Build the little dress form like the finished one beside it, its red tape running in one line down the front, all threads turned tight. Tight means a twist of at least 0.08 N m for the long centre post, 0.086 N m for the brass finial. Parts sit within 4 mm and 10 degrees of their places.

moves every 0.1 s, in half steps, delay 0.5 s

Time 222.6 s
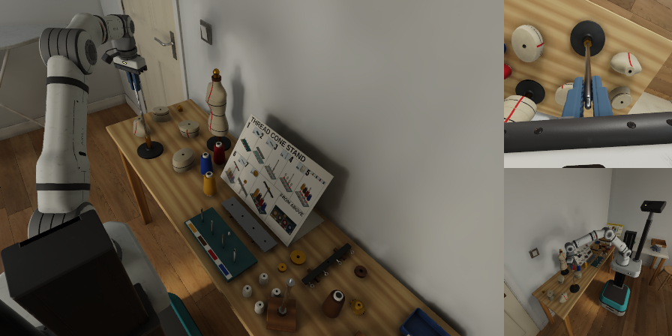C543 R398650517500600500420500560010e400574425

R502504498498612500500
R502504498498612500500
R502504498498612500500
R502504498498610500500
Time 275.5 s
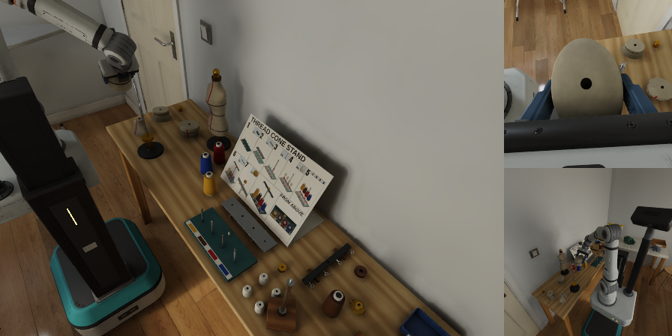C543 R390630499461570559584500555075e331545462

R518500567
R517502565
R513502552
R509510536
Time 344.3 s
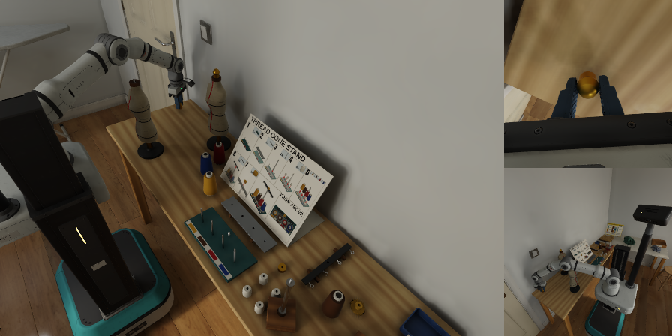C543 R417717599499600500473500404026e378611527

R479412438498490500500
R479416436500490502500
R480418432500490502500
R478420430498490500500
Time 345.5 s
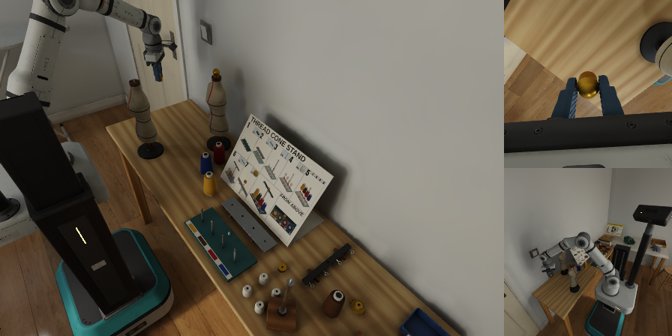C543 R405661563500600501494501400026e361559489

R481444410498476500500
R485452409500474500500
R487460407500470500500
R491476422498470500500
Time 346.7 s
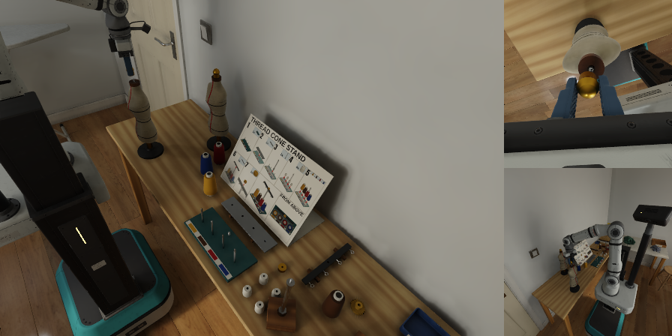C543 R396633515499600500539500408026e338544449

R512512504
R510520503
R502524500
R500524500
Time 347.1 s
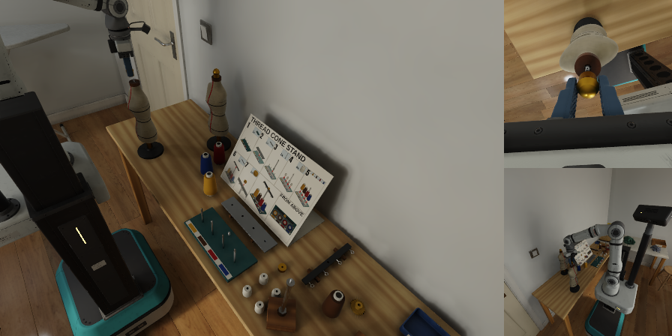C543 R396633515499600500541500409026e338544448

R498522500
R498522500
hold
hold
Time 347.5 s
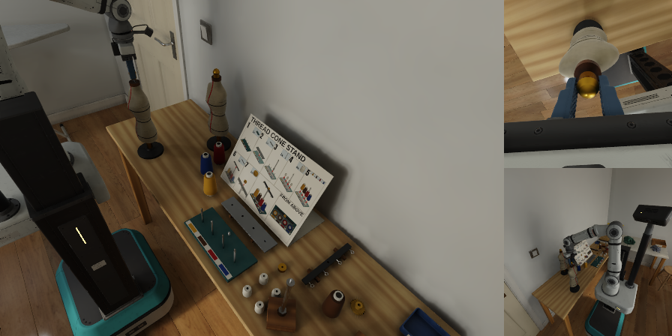C543 R398637515499600500540501409026e340544451

hold
R500504500498544502500
R500504500498590502500
R500504500500608500500
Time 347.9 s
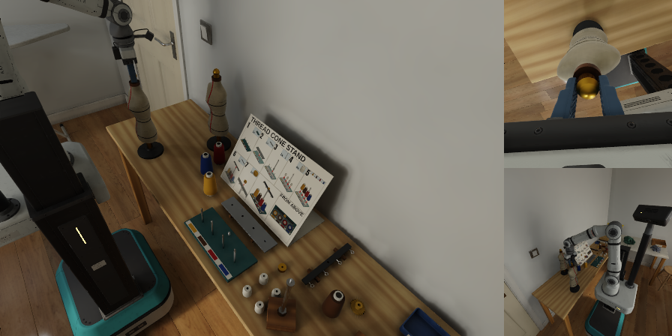C543 R398639515500600500540500409026e340544451

R500504500500608500500
R500504500498608502500
R500504500498610502500
R500504500500610502500
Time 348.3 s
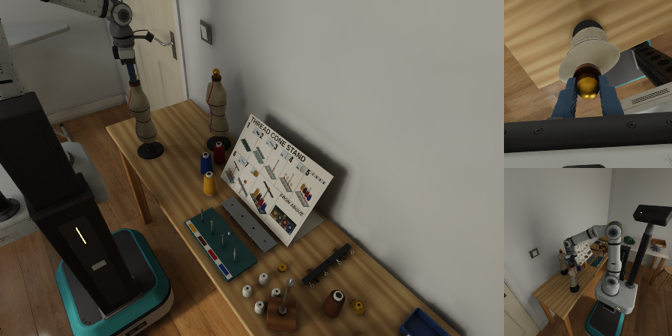C543 R398639515499600500510500400026e340544451

R500504498500608502500
R500504498498608502500
R502506500498610502500
R502506498498610500500
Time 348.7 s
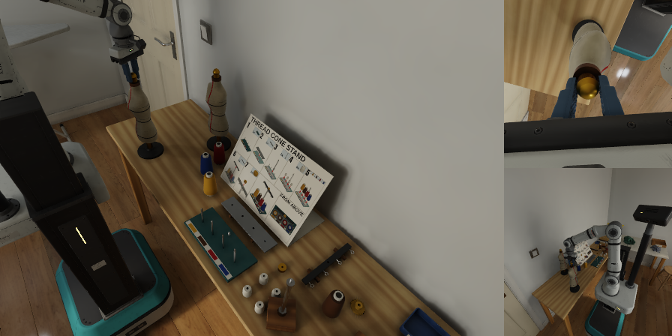C543 R397639516500600500435500424026e340544451

R500506498500610500500
R500506498500608500500
R502506498498608502500
R500506498498610502500
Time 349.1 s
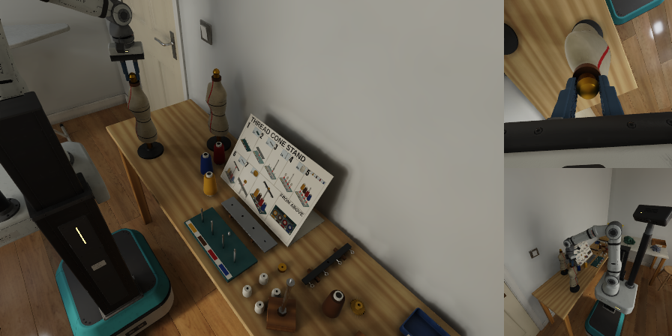C543 R397639516499600500400499493026e340544451

R501506496498610502500
R501506496500610502500
R501506496500610502500
R501506496498608500500
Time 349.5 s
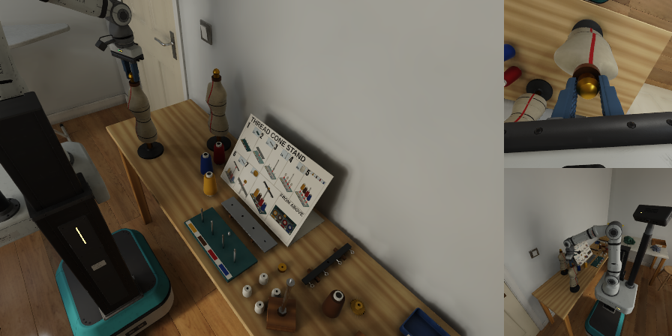C543 R397639516500600500426499567026e340544451

R501506496498608502500
R498504498498610502500
R498504498498610502500
R498504498498608502500
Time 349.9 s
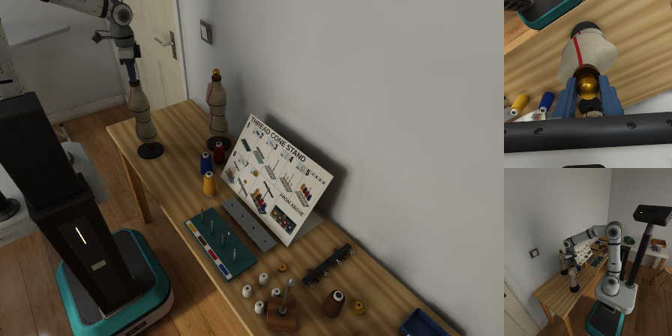C543 R397639516499600501497499600026e340544451

R498504500498608502500
R498504500497610504500
R498504500499610504500
R500504500500610502500
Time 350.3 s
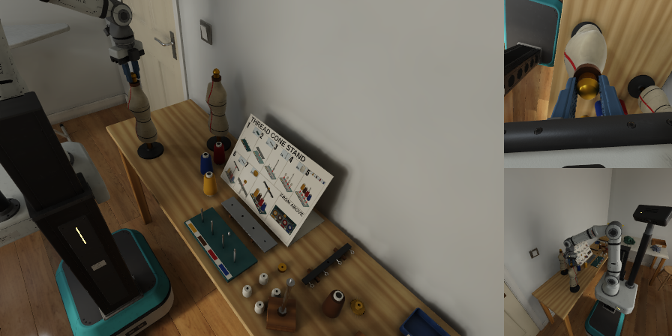C543 R398639515500600501570499571026e340544451

R500504500498602502510
R500504500498564502509
hold
R500500500500504500500
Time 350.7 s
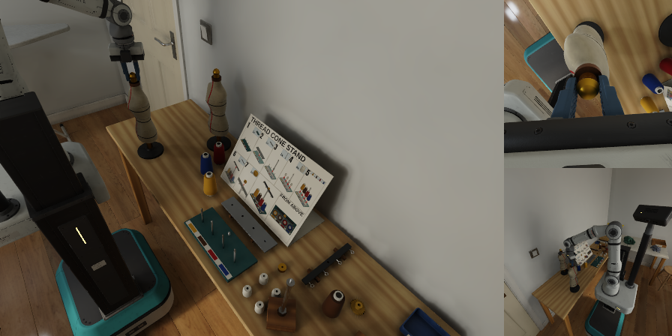C543 R398639515499600501600501499026e340544451

hold
R500500500
hold
hold
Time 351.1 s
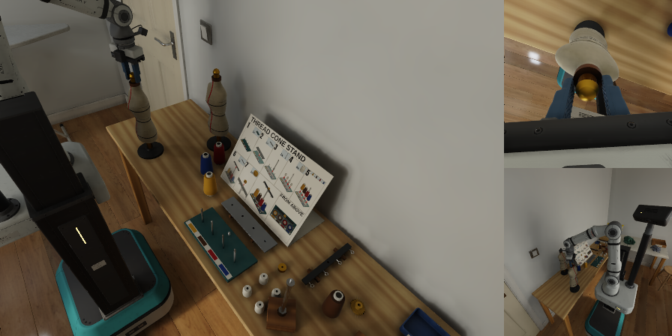C543 R398640515499600500588501453035e341545452

R500498500500454500500
R500498500500408500500
R500500500502390500500
R500500500502390500500
R500500500500388498500
R500498500500388498500
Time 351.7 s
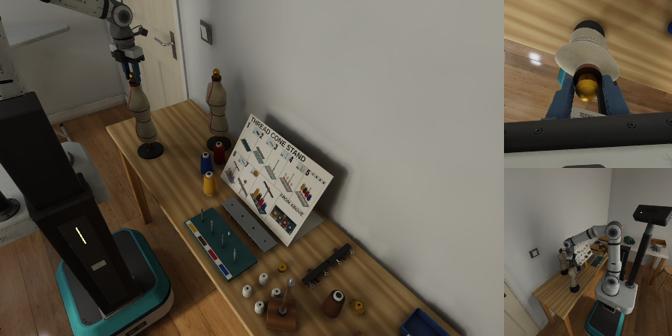C543 R397640515499600500590501456035e341544452

R500498500502388500500
R500498500502388500500
R500500500500388498500
R500500500500388498500
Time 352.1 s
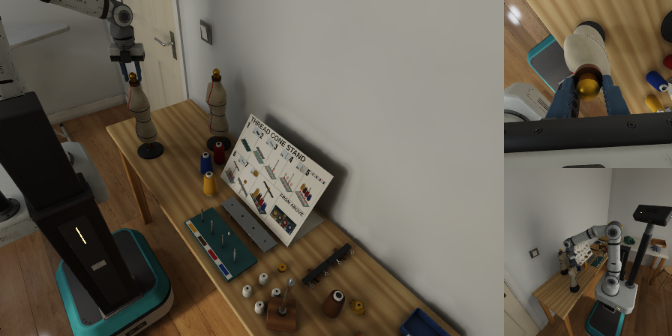C543 R398640515499600500594501534035e340544451

R500498500500388500500
R502498500500390500500
R500500500500390500500
R500500500500388500500
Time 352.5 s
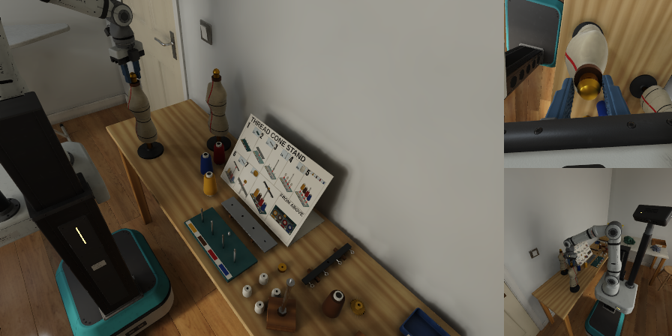C543 R398640515499600500537500593035e340544451

R500498500502388498500
R500498500502388498500
R500500500500388500500
R500500500500388500500
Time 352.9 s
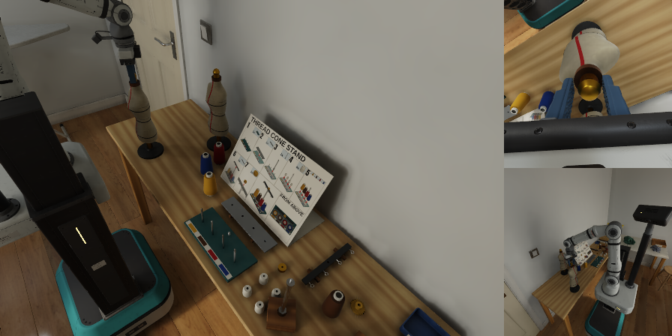C543 R398639515499600500457500590035e340544451

R502500500500388498500
R500498500500388498500
R500498500500388500500
R500498500502390500500
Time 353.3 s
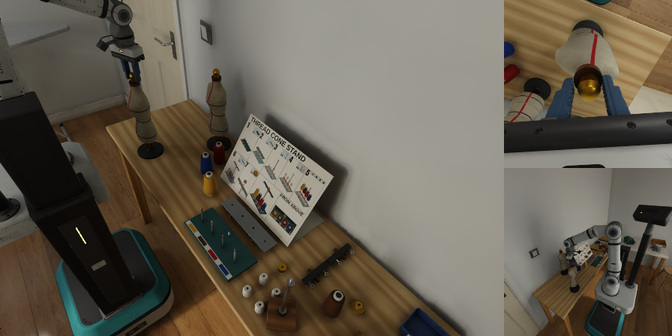C543 R398639515499600500404499528035e340544451

R500500500502390500500
R500500500500388498500
R500500502500388498500
R500498500502388500500
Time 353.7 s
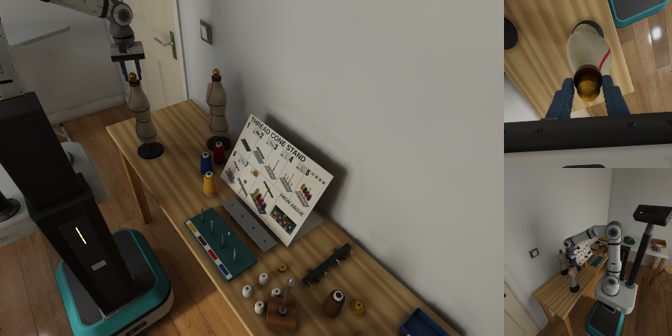C543 R398639515499600500415499448035e341544452

R500498498502388500500
R500498500500396498500
R500500502500434498500
R500500500
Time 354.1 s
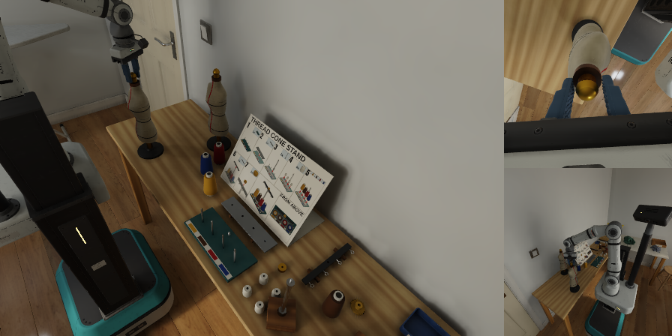C543 R398639515499600500481500402035e340544451

hold
R500500500500500500481
hold
hold
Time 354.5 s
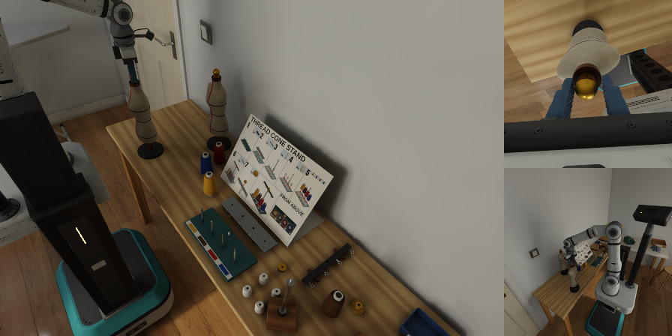C543 R398639516500600500555500416035e340544451

hold
hold
hold
R500498498500508500500
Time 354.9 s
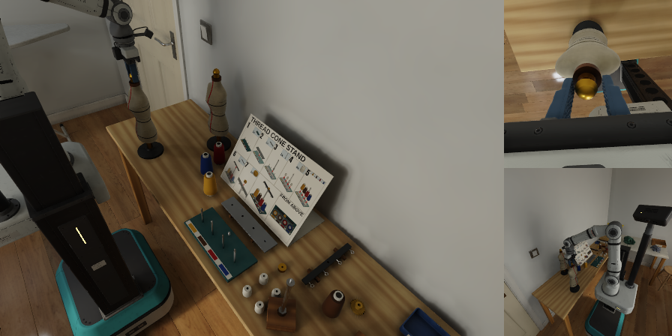C543 R398639515500600500558500419035e340544451

R500498498500546502500
R502498498500588502500
R502500498500608500500
R500500498500612500500
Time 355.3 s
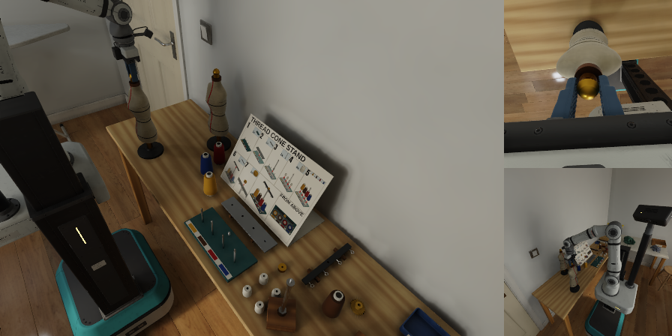C543 R398639516500600500558500419026e340544451

R500500498500612500500
R500500500498612502500
R500500500498612502500
R500498498498610502500
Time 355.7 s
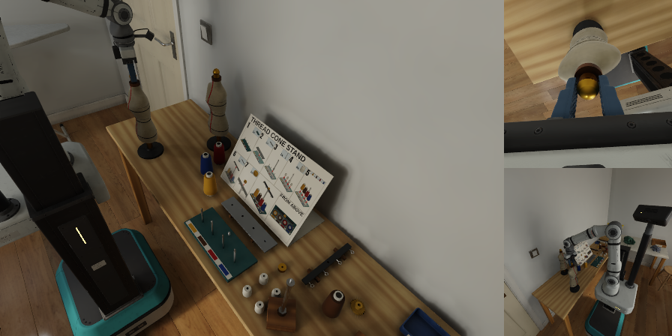C543 R398639516499600500518500402026e340544451

R500498498498610502500
R502500498498612502500
R502500498500612502500
R500500498500612502500
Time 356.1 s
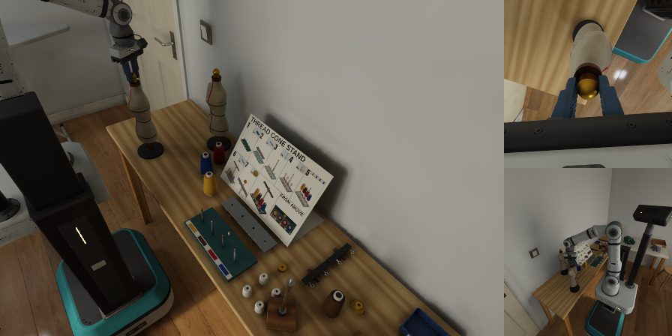C543 R398639516499600500439500421026e340544451

R500500500500612502500
R500500500498612502500
R500500500500612502500
R502500498500612502500
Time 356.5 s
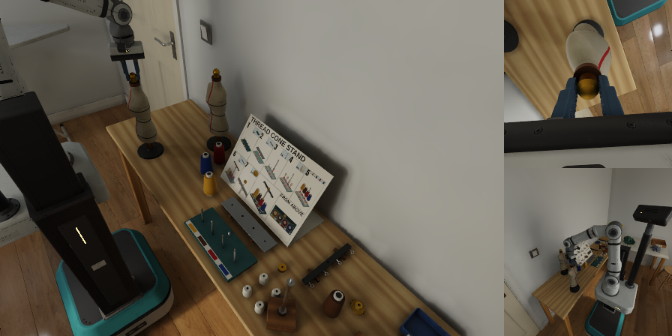C543 R398639516500600500400500491026e340544451

R502500498500612502500
R502500500500612502500
R500500500500612500500
R500500500500612500500
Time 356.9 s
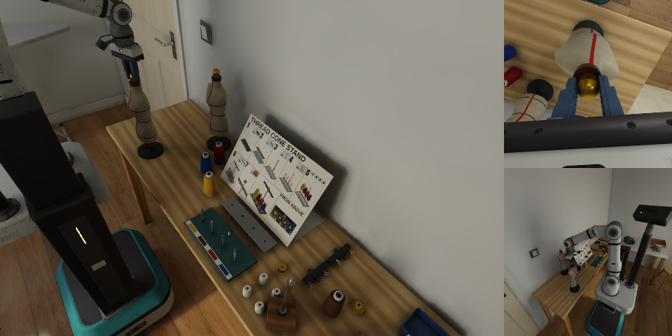C543 R398639516500600500426500568026e340544451

R502500498500612502500
R502500498500612502500
R500500498498610500500
R500500498498610500500
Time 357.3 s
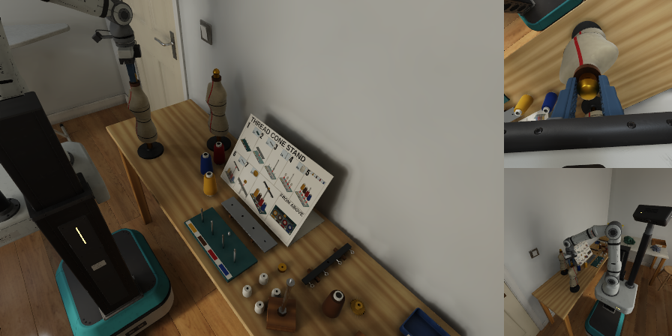C543 R398639516499600500501500600026e340544451

R500500498500612502500
R502500498500612502500
R500500498498612502500
R500500500498604502500
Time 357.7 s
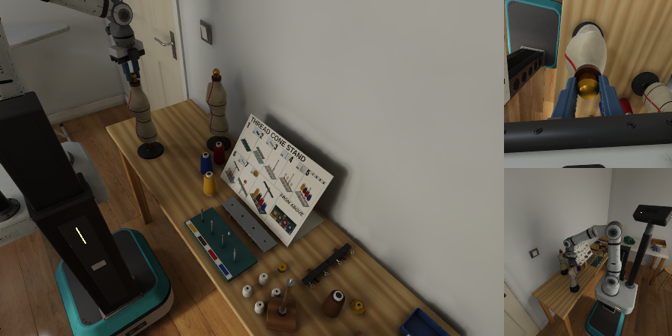C543 R398639516499600500575500567026e340544451

R500500500500566502500
hold
hold
hold
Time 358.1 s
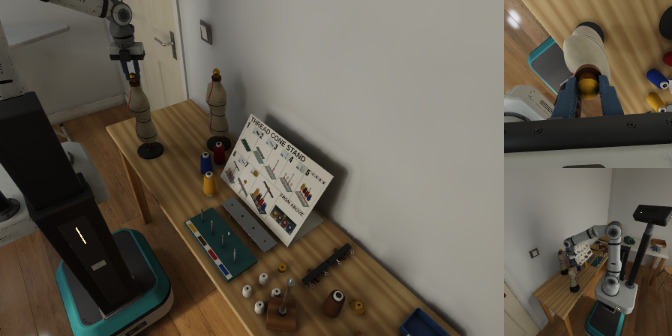C543 R398639516500600500600500490026e340544451

R500500498500500500510
R500500498500500500509
hold
hold
